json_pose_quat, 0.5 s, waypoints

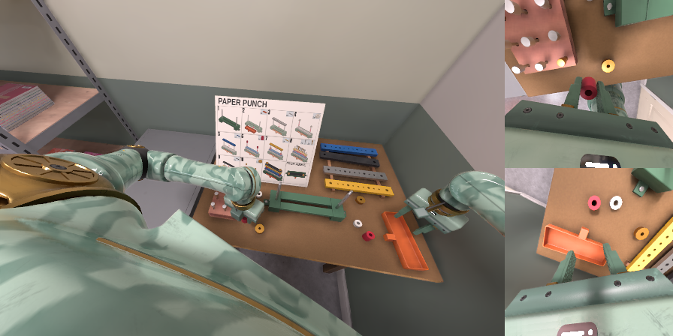R 524 -281 120, 0 0 -100, 47 88 -1, 52. L 265 177 109, 1 -1 -100, 0 -100 1, 27. Base. Camera 91 40 654, 53 33 -78, 53 -85 0
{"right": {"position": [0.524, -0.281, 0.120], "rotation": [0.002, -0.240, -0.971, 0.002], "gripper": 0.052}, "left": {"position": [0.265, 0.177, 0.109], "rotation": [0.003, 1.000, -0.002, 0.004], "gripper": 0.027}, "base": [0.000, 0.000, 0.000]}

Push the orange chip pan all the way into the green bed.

{"right": {"position": [0.509, -0.286, 0.047], "rotation": [-0.001, -0.520, -0.854, 0.000]}, "left": {"gripper": 0.019}}
